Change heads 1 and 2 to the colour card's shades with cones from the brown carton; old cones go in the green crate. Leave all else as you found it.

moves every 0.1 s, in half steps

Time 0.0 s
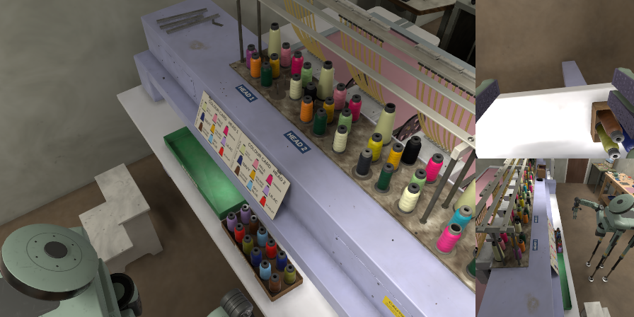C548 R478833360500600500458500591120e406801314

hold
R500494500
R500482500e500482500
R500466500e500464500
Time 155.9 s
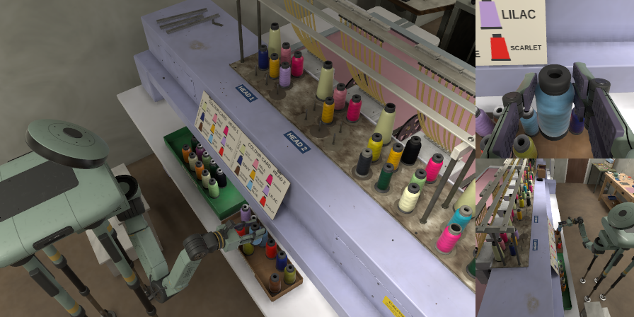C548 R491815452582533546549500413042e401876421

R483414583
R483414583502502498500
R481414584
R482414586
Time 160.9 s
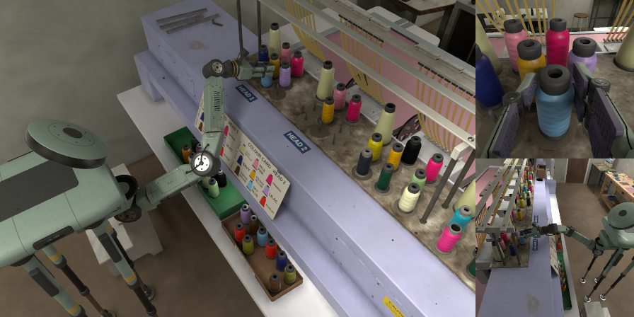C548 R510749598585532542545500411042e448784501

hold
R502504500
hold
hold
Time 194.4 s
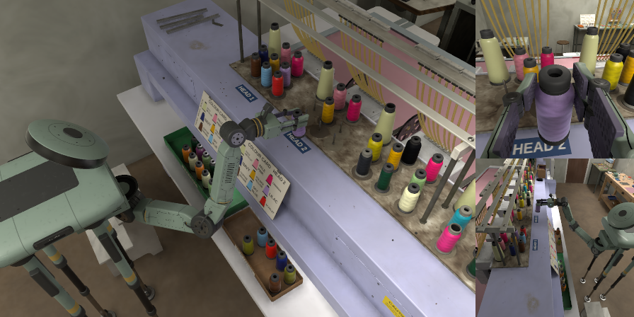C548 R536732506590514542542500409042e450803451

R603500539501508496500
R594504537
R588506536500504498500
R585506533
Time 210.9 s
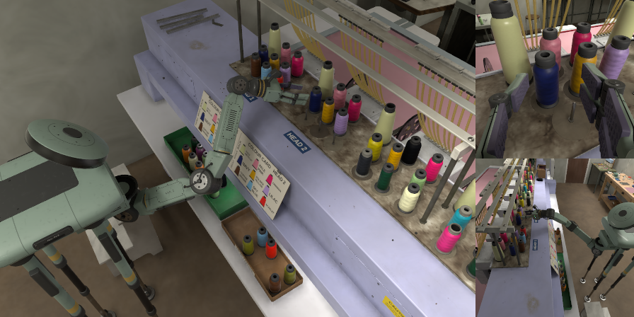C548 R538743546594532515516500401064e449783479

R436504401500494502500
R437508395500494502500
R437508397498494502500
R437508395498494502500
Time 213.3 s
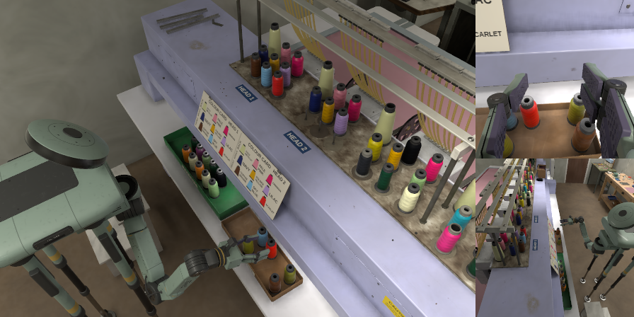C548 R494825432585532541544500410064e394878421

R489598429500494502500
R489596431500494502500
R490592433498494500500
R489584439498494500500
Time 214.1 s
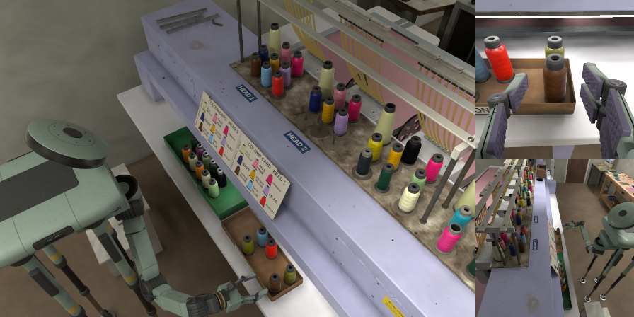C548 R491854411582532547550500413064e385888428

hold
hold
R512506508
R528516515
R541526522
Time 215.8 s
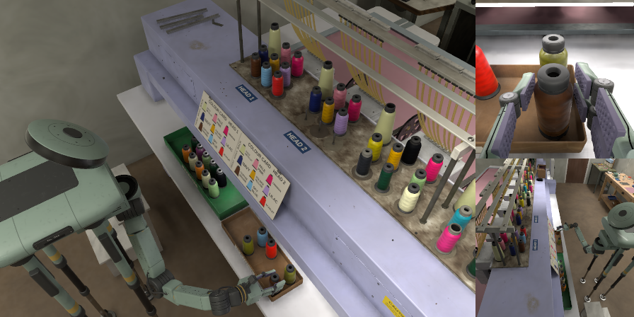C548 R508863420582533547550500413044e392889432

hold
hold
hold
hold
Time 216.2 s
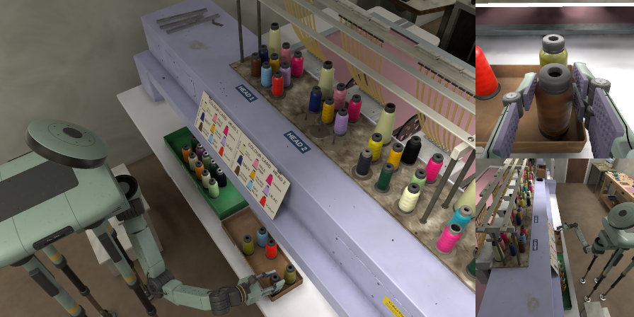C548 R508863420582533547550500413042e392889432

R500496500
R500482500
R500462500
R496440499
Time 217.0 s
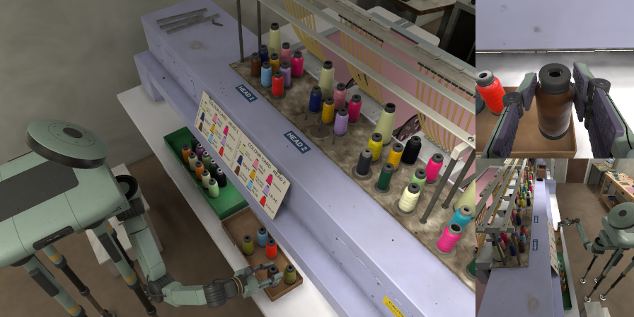C548 R506842419582533547550500413042e395880423

R486452493
R493476495
hold
hold
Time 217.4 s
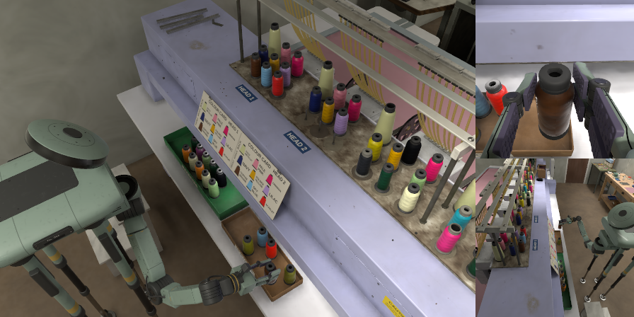C548 R504835418582533547550500413042e396877420

hold
R501484512500502500500
R500466527
R498440546500504500500
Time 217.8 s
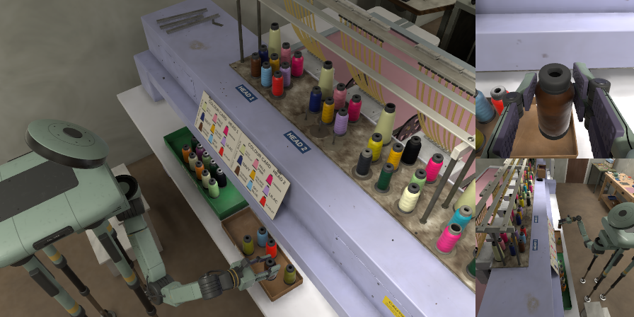C548 R504830422582533546549501413042e397876420

R497420560500508498500
R496408568500508498500
R497402572500508500500
R495402571500508500500
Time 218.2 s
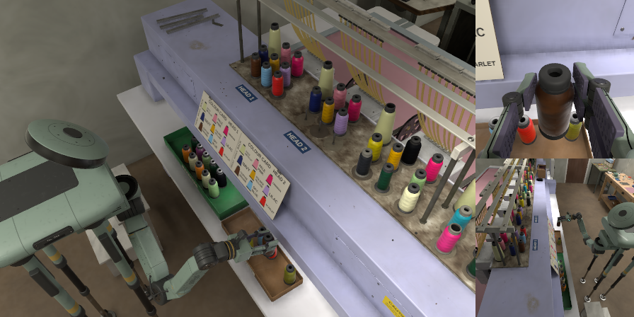C548 R503809437585533540543500410042e402868416

R494400575500508500500
R495402573500508500500
R497400572500508498500
R495400573502506498500
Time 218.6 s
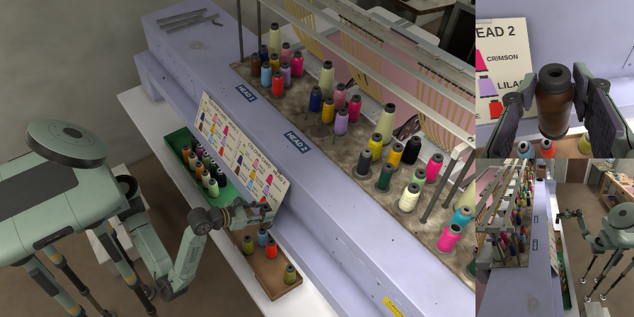C548 R502788453588533535537500407042e412851412

R493400573502508498500
R495402571500508500500e553400509
R495400573500508500500
R496400577500508500500
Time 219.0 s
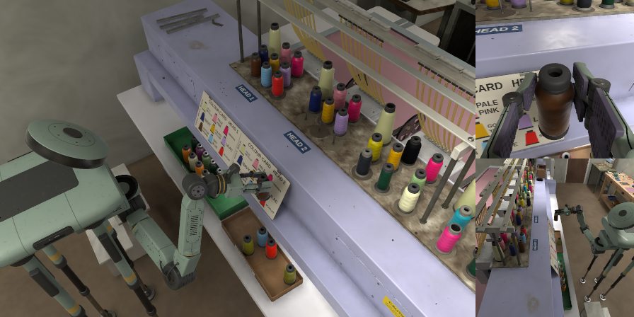C548 R501766468589533530532500405042e423829413

R498402576500510498500
R504408583500508498500
R509416588500508498500
R516424595502510498500
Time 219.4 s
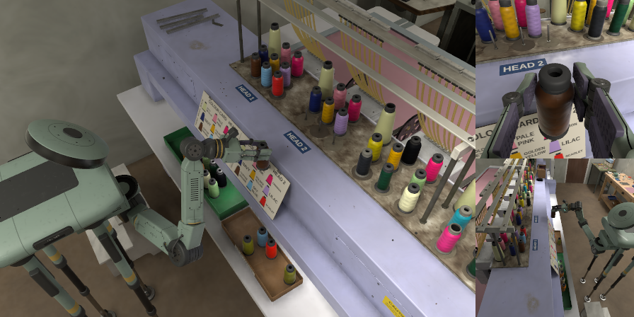C548 R502746487591533524525500403042e432804422

R523434597502510498500
R532448602500508498500
R542458608500508498500e531434587
R546468611500508498500e531444596
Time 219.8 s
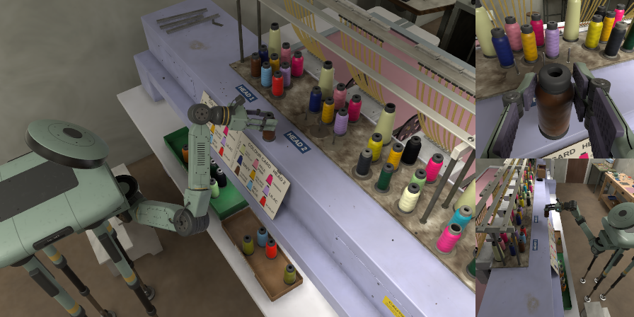C548 R510736510593533517518500402042e438786440

R550478608500508498500
R556484609502508498500
R560488606502508498500
R570494589500506498500
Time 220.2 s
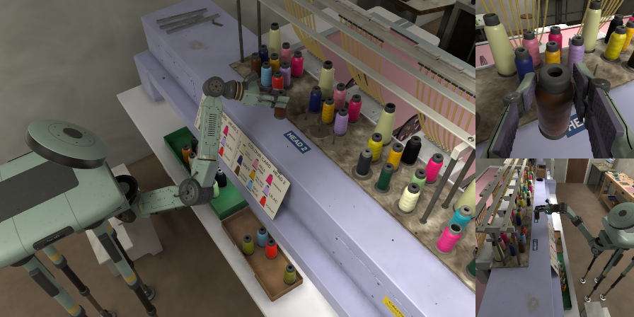C548 R522732533594533511512500401042e443775462

R579498565500504498500
R588502540
R587504522
R572506511
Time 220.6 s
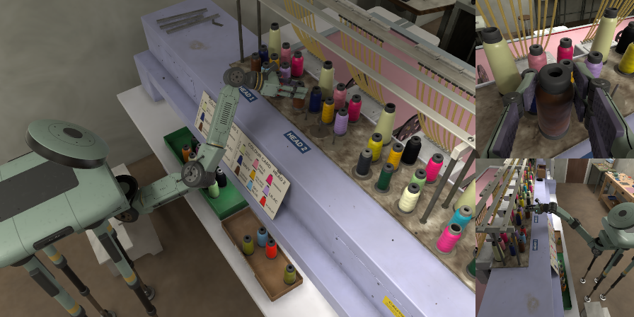C548 R540732541594533510510500401042e444772479

R554506505
R531506502
hold
R503504497
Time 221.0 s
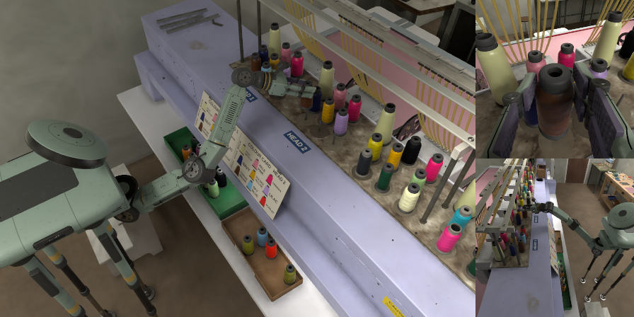C548 R545732542594532510511500401042e444773484

hold
hold
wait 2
R502502500
hold
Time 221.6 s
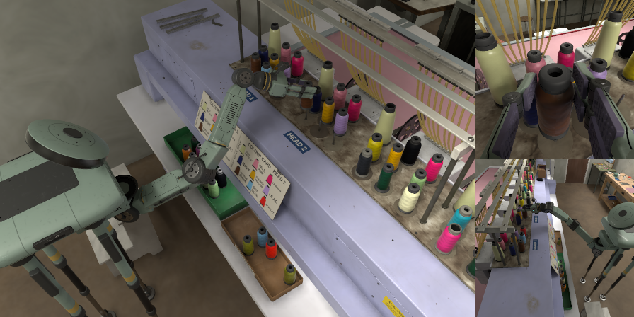C548 R545733542594532510511500401042e444773484

R500500500
hold
hold
R500516500
R500534500
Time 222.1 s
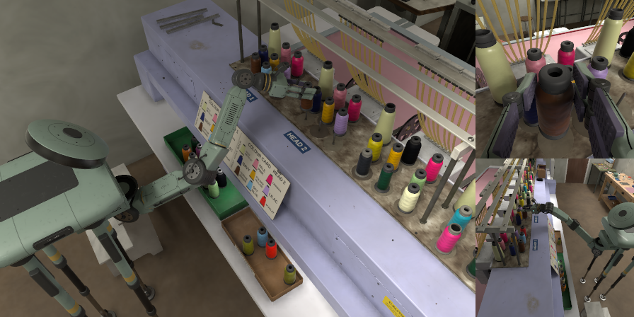C548 R545735542594532510511500401042e445774483

R500550500
R500556500
R500550500e517536476
R500542498
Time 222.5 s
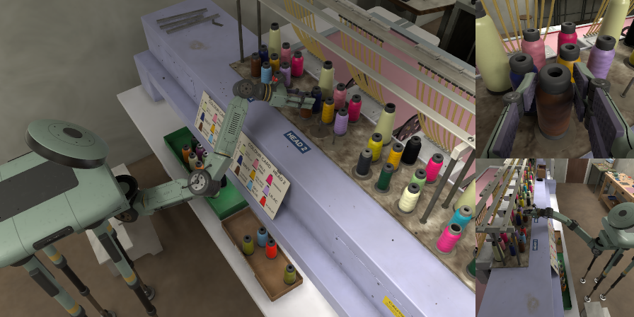C548 R545746542594532510511500401042e448781476

R500530500
R500520500500500502515
hold
hold
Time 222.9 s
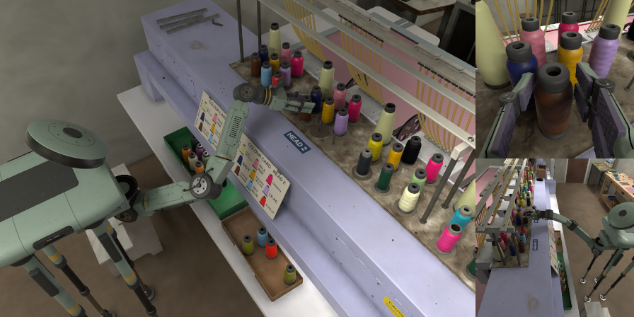C548 R545749542594533510511500401053e449784474

hold
hold
hold
R481492498
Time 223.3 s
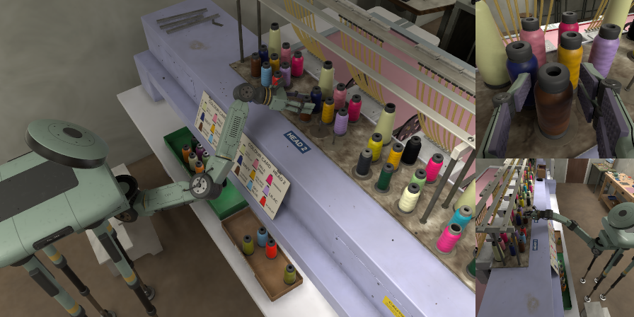C548 R545749542594533510511500401057e449784474

R460484494
R438472489
R424468480
R417482455500496500500
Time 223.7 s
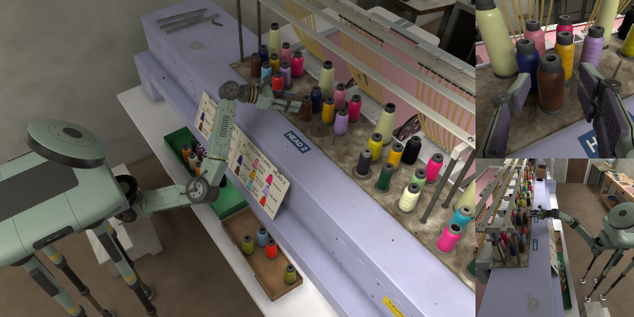C548 R530744538594532511511500401057e447781468

R419498427500494500500
R423508408500492502500
R422512402498492502500
R426518403498492502500e472544408
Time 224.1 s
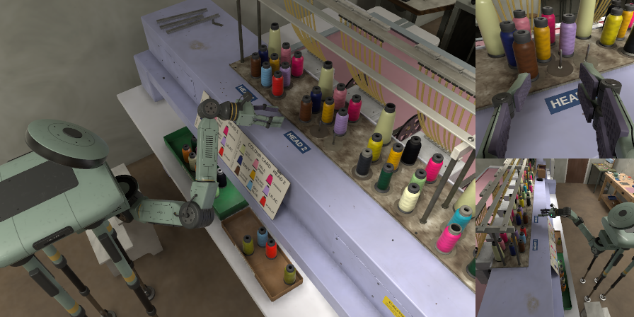C548 R513745518593532516517500401057e442786446

R428528403500492502500e470558410
R434544404500490502500
R441556404498490502500
R450572410498490502500
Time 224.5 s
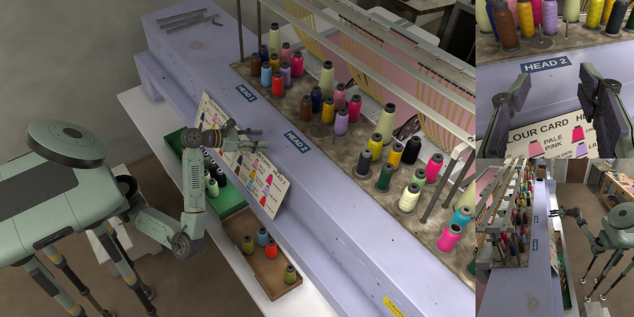C548 R499755498592532523524500403057e435801427

R458584417500490502500
R468596425500490502500
R477604433498490502500
R485612438498490502500
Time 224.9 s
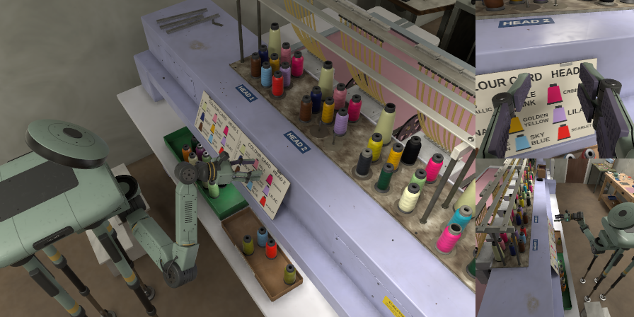C548 R492777482590532530531499405057e424826413

R490612443500492502500
R493612446500492502500
R493614446500492502500
R495614450498490502500
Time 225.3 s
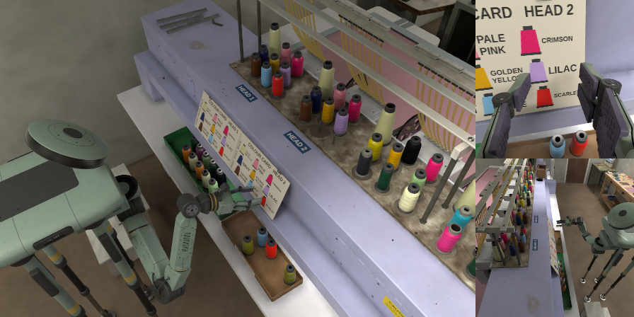C548 R490801470588532535537500407057e409856412

R498614453498490502500
R502616453500492502500
R507614456500492502500
R509616455500492502500
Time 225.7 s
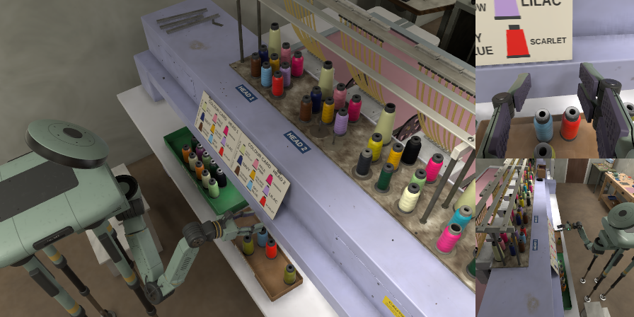C548 R491827460585532541544500410057e393881422

R505614456498492500500
R498610453498492500500
R494598454500492502500
R492574463498494502500
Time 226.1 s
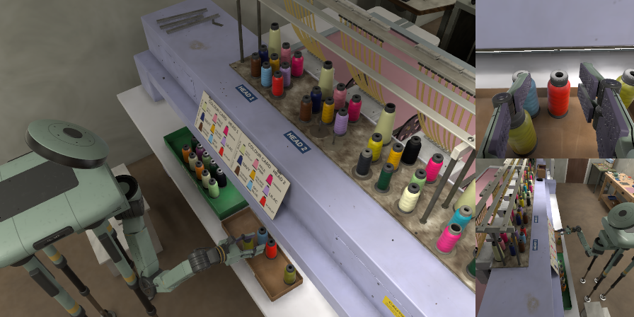C548 R491849450583532546549500413057e381895437

R492550473
R495524487
hold
R500500500
hold
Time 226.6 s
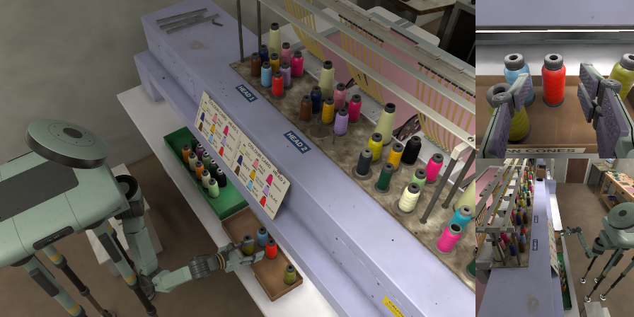C548 R490854448582533547549500413057e379898440

hold
hold
hold
R500498498
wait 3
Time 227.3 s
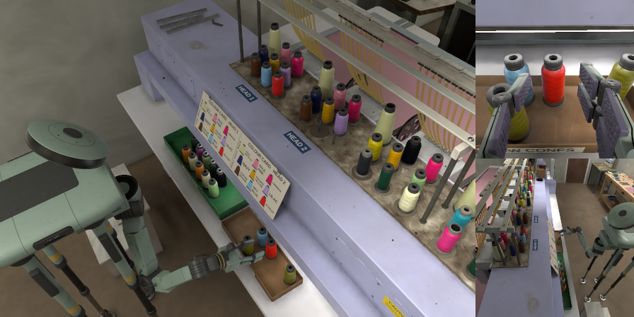C548 R490854448582533547549500413057e379898440

R512508508500498500496
R526516515
R542526524
R549530528
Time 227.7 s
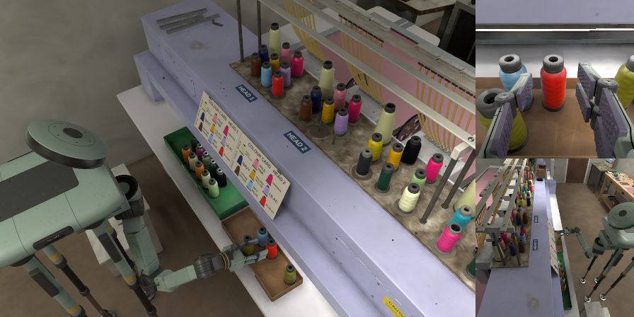C548 R495857451582533547550500414053e381898441

R551530530
R547524527
R540518522
R530512516500502500467
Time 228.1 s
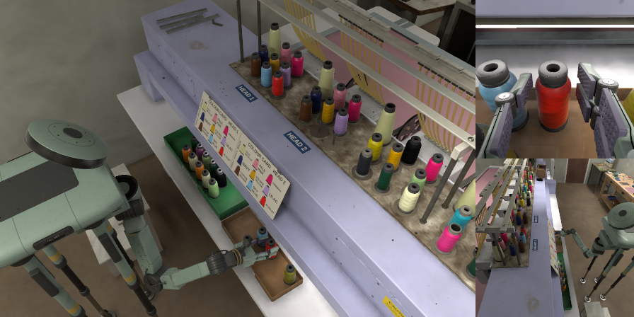C548 R505862457582533548550500414053e385898442

R516506509
hold
hold
hold
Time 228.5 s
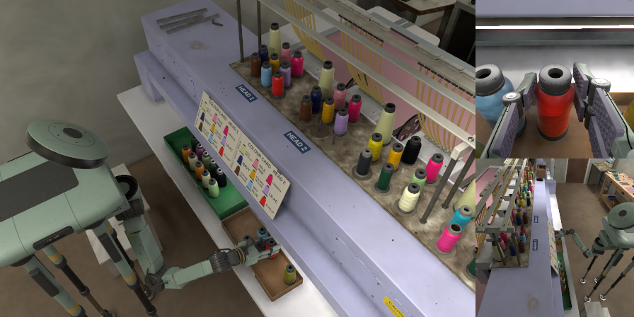C548 R507863458582533547550500413042e386898442

hold
R498498498
R488488492
R476470485
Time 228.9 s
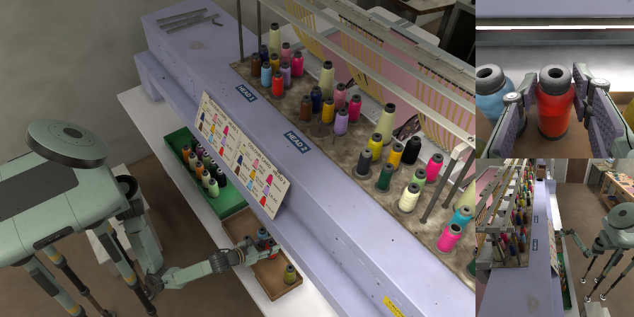C548 R506862457582533547550500413042e386898442

R465444479
R458422474
R457410472
R460408476e503456438
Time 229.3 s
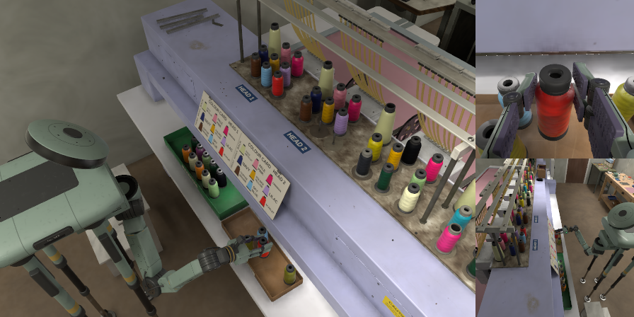C548 R498847452582533547549500413042e386892433

R468426482
R479452486
R490476494
hold
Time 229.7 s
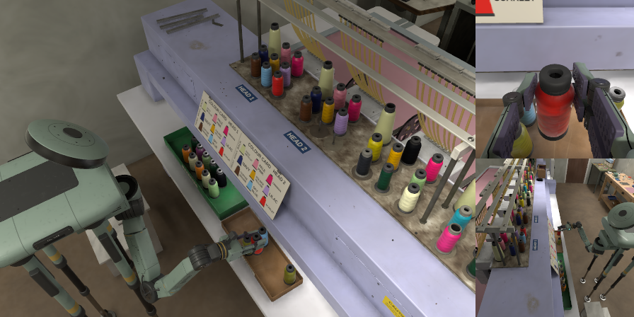C548 R493835449582533547550500413042e387886425

hold
hold
hold
R503482503
R504458507502502500500
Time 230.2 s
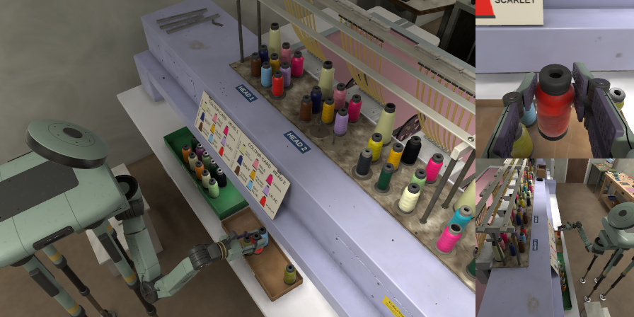C548 R493834449582533547550500413042e387885425

R506428511
R510406516500504498500
R511392522499504496500
R513386524501504496500
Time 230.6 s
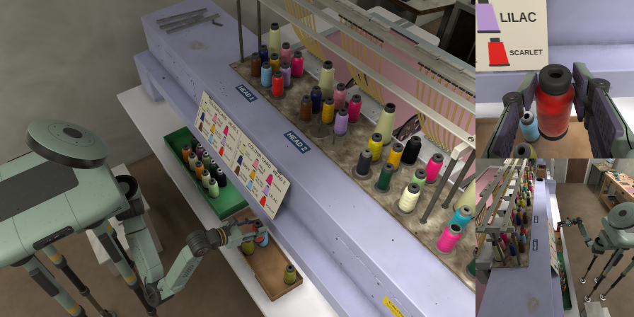C548 R495815453583532545547500412042e396871415

R516384525503504497500
R518382525502506498500
R518384527
R520384526501504496500
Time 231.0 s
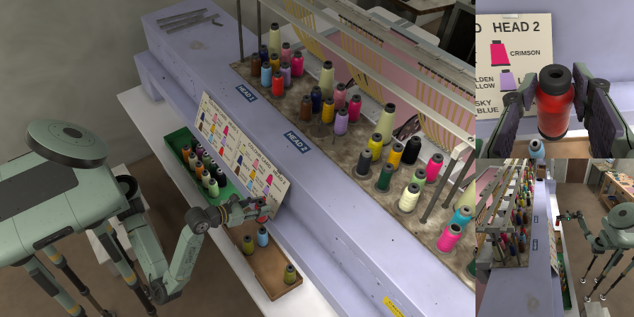C548 R499789458585532542545500411042e408848408

R522386528501506496500
R525386529501506496500
R527390531502506498500
R534392536502506498500
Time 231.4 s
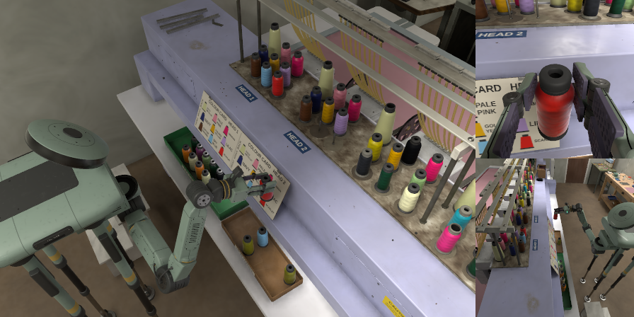C548 R504764465587530539541500409042e419824409

R542400542501506496500
R552406550
R563418554501506496500
R574430560501506496500
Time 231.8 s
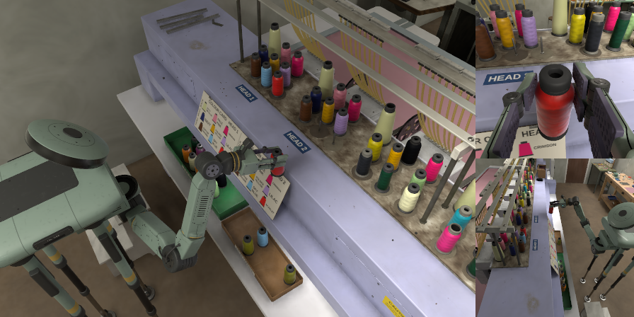C548 R515744475588529537538500408042e428803419

R582446566501506496500
R588460569501506496500
R593470572501506496500
R592482568502506498500
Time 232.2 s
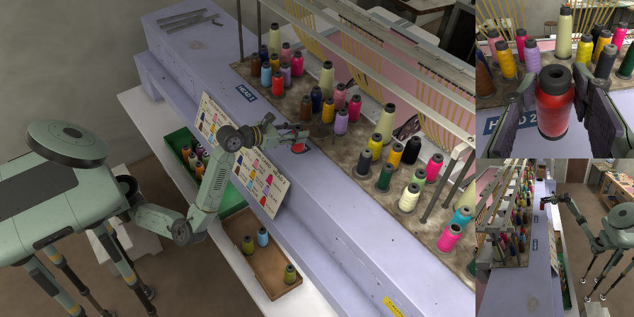C548 R534733490590527534535500406042e437789435

R595490563502506498500
R594496556
R589502542
R585504535
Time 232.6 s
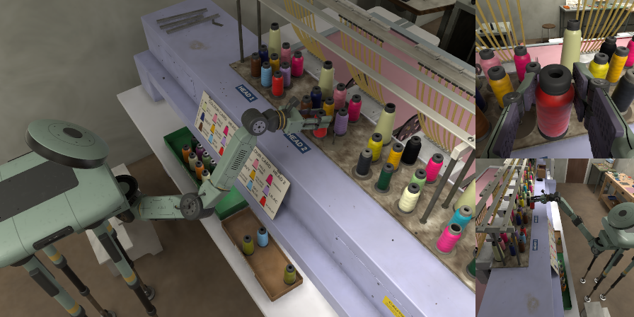C548 R554731503591527532533501406042e444782455

R569506524
R548506516
R526506507500502498500
hold
